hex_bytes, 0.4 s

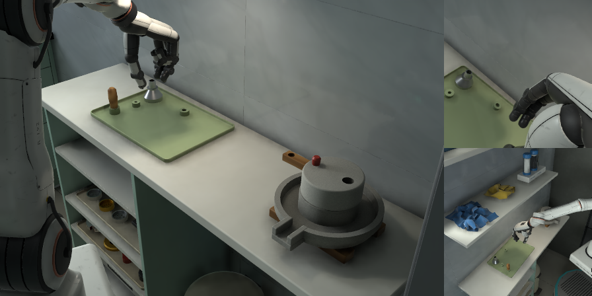R -181 551 1212, 1 100 -1, 67 0 74, 40, tips 21 35 176, 34 97 178, 9 97 178, -14 57 93, -31 56 84. Camera 728, 0 53 85, 100 0 0

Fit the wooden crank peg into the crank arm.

CBF8069028097FC810B3E800800800800800800800800800800800800800800800
